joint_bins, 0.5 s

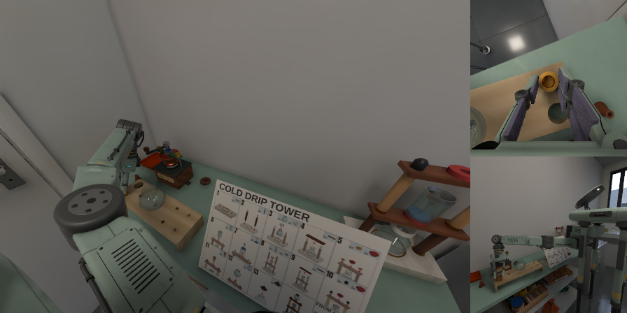R joints -87 101 99 48 -81 -102 66, 436 650 878, -39 16 -91, 39 92 0, 30. Torso joints 602. Base. Camera 235 39 1348, 73 36 -57, 44 -90 0

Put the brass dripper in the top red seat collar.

132 136 123 119 128 119 136 37 128 128 128 128
